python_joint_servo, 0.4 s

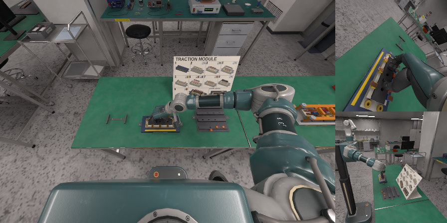R joints 71 34 -108 104 76 -30 -21, 414 46 60, 6 2 -100, 0 100 2, 49, tips 15 14 124, 24 78 125, 6 78 125, -10 42 58, -22 41 53. Torso joints 785. Base. Head 0 60. Camera 120 -3 689, 50 0 -87, 0 -100 0
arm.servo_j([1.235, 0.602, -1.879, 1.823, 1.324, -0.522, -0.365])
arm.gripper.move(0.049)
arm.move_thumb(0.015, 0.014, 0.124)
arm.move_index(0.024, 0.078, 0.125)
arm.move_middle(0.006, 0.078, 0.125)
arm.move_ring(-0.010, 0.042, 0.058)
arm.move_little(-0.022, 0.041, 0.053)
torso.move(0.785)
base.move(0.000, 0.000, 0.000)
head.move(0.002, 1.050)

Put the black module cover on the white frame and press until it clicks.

arm.servo_j([1.217, 0.580, -1.902, 1.779, 1.329, -0.490, -0.386])
arm.gripper.move(0.033)
arm.move_thumb(0.019, 0.059, 0.109)
arm.move_index(0.022, 0.055, 0.120)
arm.move_middle(0.006, 0.055, 0.118)
arm.move_ring(-0.010, 0.043, 0.056)
arm.move_little(-0.022, 0.042, 0.052)
torso.move(0.784)
base.move(0.000, 0.000, -0.001)
